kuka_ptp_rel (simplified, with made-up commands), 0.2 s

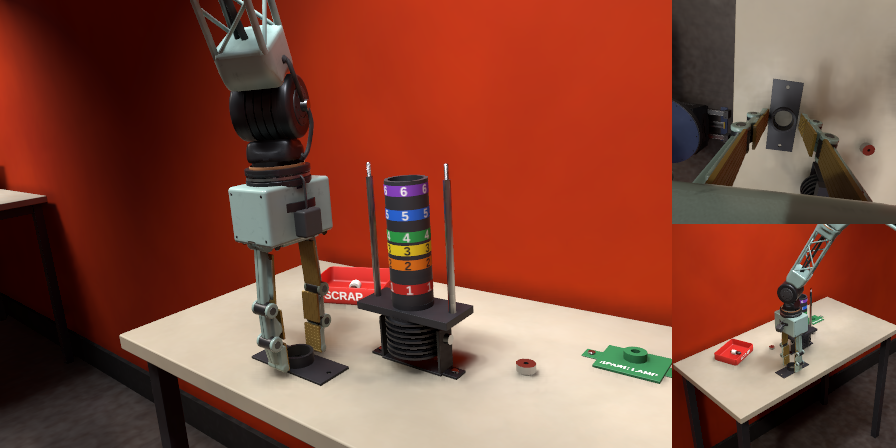R joints -25 57 93 0 30 -64, 788 362 32, 0 0 -100, 100 -1 0, 62. Torso joints 153. Camera 296 -209 378, 70 67 -22, 67 -73 -9

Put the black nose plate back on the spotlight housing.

PTP_REL {A1 0.00, A2 0.00, A3 -0.02, A4 0.01, A5 0.06, A6 -0.01}
GRIP(21.9)
